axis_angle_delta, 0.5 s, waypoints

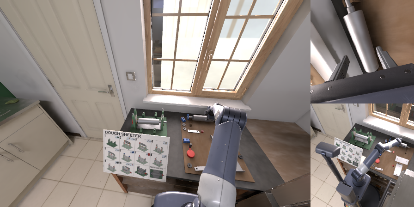R 755 -236 120, 53 -3 -85, -85 6 -53, 67. Base. Camera 28 161 798, 78 8 -61, 10 -99 0

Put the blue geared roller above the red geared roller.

position: 4.1 0.3 -7.3; rotation: 0.05 -0.05 1.00 2.7
